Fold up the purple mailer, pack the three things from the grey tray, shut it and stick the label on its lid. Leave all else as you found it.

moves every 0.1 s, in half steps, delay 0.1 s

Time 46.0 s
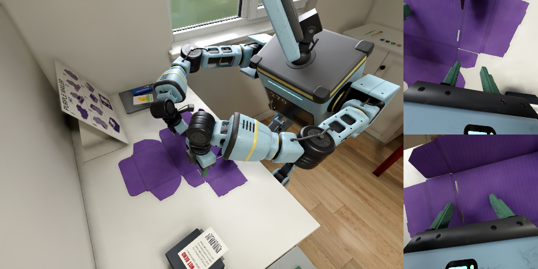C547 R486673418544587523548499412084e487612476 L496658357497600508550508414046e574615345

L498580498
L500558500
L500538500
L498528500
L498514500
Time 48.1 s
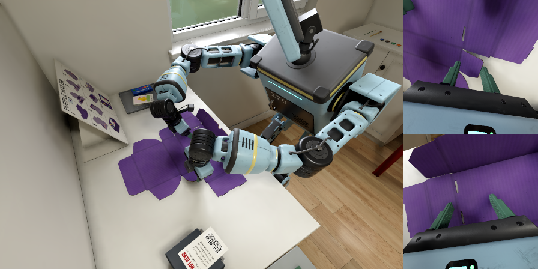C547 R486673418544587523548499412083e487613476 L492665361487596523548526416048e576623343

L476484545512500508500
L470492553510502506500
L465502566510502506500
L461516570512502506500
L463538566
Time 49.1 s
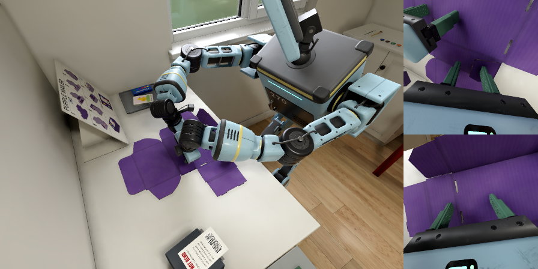C547 R486673418544587523548499412083e487613476 L480667382480591536545541421046e568625355

L496526500
hold
L498502498
L502482494496500496500
L511452480486500491500
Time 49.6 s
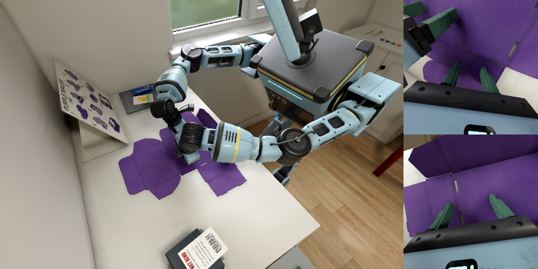C547 R486673418544587523548499412083e487613476 L480670383480591536545541421046e567626356

L521428465473500485500
L529428467467500481500
L531436473465500481500
L523454481473500485500
L514470489484500489500
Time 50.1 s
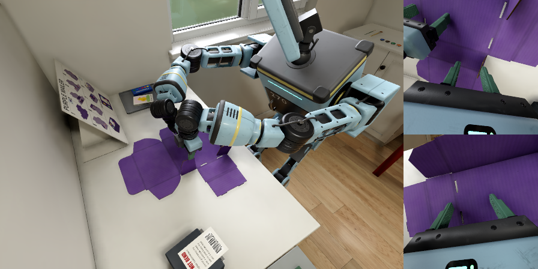C547 R486673418544587523548499412083e487613476 L486654376492599514548516414046e566613360

L506488494492500494500
hold
hold
hold
hold
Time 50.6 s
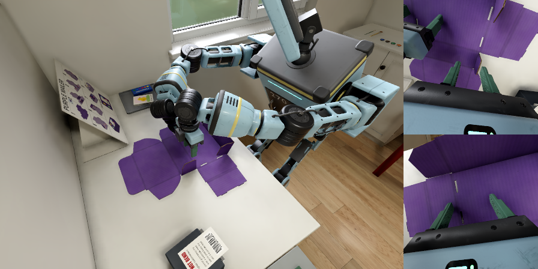C547 R486673418544587523548499412083e487613476 L488650375497600506549506413046e565610362

hold
hold
L498504498
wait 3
R502498500 L514500511498500498540
R504474502500498504500e500478504 L533500525496500496540
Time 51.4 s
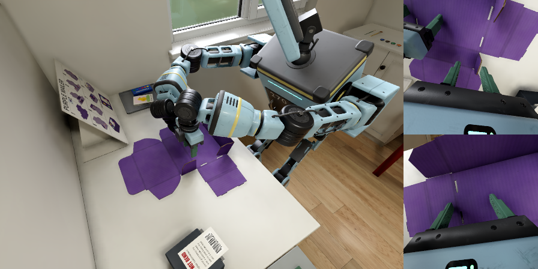C547 R486672418544587524548500412084e487613476 L489651376497600505549506413055e566610361

R504434504493498516500e501446532 L554504536494500496540
R504406512483500529500e500426556 L566514543494502496540
R511406526478500539500e504424586 L549544534496502496500
R518420539474500545500e508432606 L525576519498500496500
R531452561477500535500e511456614 L508590508
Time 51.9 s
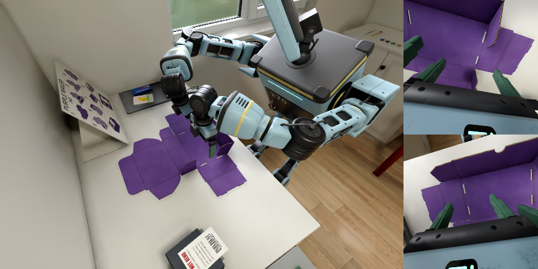C547 R488654422522597512548500412084e488599488 L501657384500600500548500412110e570613351

R545482580483500519500 L502582502
R554502590488500508500 L500566500500500500500
R554508590490500506500e510536608 L500546500
R552514590490500504500e518540603 L500532500
R545524584492500504500e522544595 L500524500
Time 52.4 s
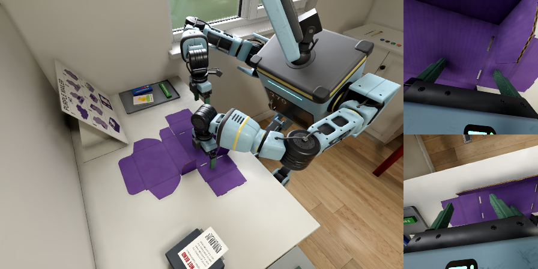C547 R502651446505600496548495413084e492599524 L502675384500600500548500413109e571624350

R527546561496500502500e515552569 L500520500
R503568536498500500500e508552540
R493564516
R494544506
R496522502
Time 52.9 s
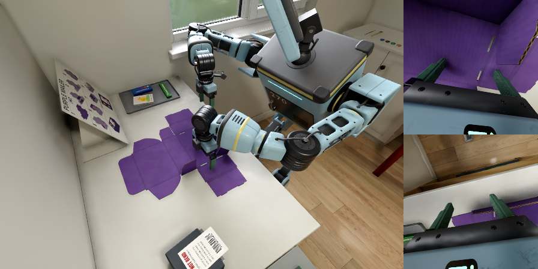C547 R505665456503600494548493413084e494609535 L502675384500600500548501413109e571624350

hold
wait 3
R496500498
R496502496
hold
hold
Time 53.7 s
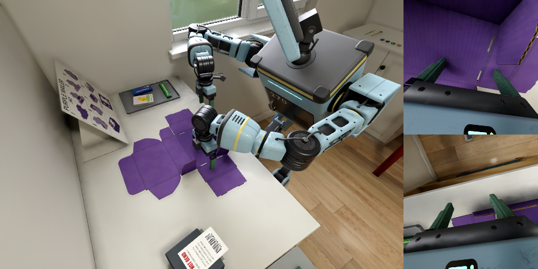C547 R505665456503600494548493413084e494610535 L502675384500600500548501413109e571624350

R498500500
hold
R490500496500500500462
R476502491500502500500
R457502484
R443500478500502500500
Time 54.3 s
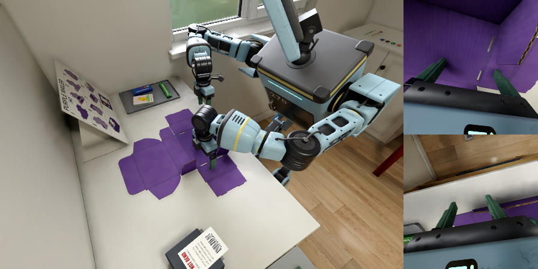C547 R501665455503600494547493412058e494610534 L502675384500600500548501413109e571624350

R435498475500502500500
R437498467e487492465
R446500454e484484453
R462502442e480488441 Le500502500
R479506435e481492435
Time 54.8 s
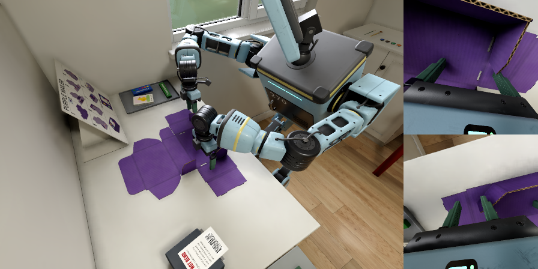C547 R486665444503600494547493412046e489608523 L502675384500600500548501413109e571623349

R499512432
R517518433
R534520441
R544522454
R549528470
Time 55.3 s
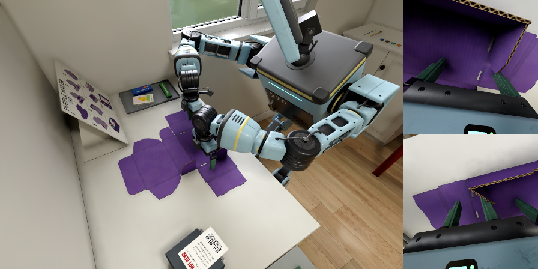C547 R491668428503600493547493412046e486607507 L502675384500600500548501413109e571623349

R546522488
R534510501
R522504505
hold
R492500496
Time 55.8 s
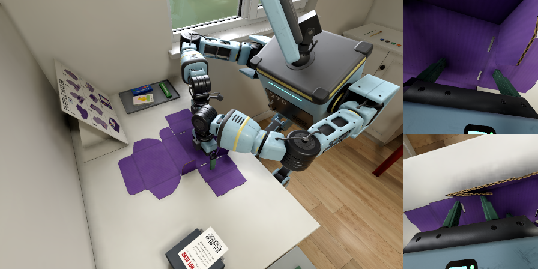C547 R500671427503600494547493412046e486608505 L502675384500600500548501413109e571623349

R472494489e500494496
R457480486e502486490
R449458488
R450436498
R452416512
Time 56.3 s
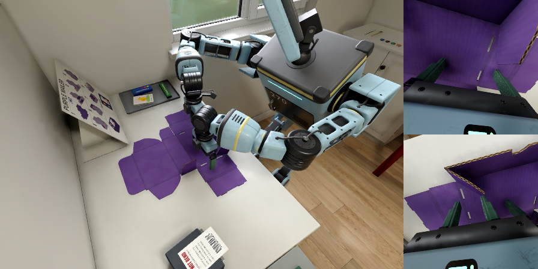C547 R489662425503600494547493412046e486604504 L502675384500600501548501413109e571623350

R453422534
R449450562500500498500e510490556
R441480584498500498500e513506576
R442500594e518514585
R448516592498500498500
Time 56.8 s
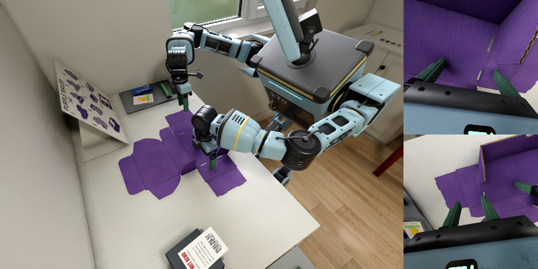C547 R477650439504600492547491412046e488602516 L502675384500600501548501413109e571623350

R455530578
R464554558
R481580527500500500500
R494590508
R500576500e500520506
